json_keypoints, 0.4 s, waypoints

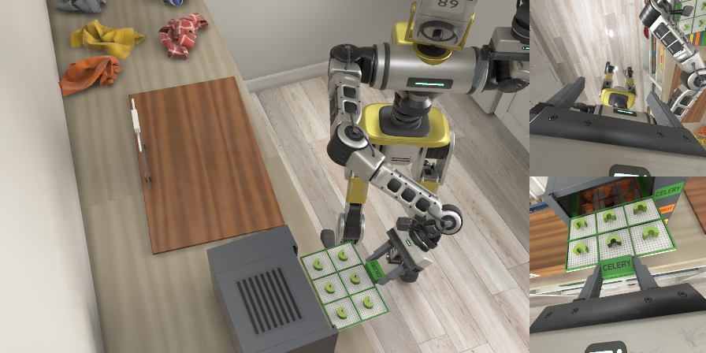R 574 -131 166, 32 -69 -65, -91 -42 0, 51. L 330 88 565, 0 0 -100, 0 -100 0, 110. Base. Camera 1242 -345 1330, -63 -5 -78, -8 100 0
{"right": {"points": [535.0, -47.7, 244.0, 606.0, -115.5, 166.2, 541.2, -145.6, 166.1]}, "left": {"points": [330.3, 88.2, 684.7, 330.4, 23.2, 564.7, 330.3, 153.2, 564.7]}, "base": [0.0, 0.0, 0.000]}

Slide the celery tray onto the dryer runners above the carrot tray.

{"right": {"points": [541.3, -57.3, 244.2, 606.9, -127.9, 166.8, 553.1, -152.9, 166.7]}, "left": {"points": [330.2, 88.2, 684.7, 330.2, 23.2, 564.7, 330.2, 153.2, 564.7]}, "base": [0.0, -0.2, -0.001]}
